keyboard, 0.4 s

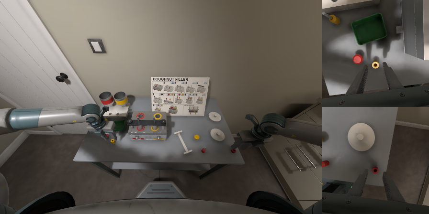R 459 637 239, 0 100 0, 100 0 -2, 47. L -317 645 298, 0 100 0, 100 0 -2, 47. Base. Head 0 49. Camera 703, 0 75 66, 100 0 0

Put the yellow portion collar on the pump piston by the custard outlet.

R> f1 L> f28
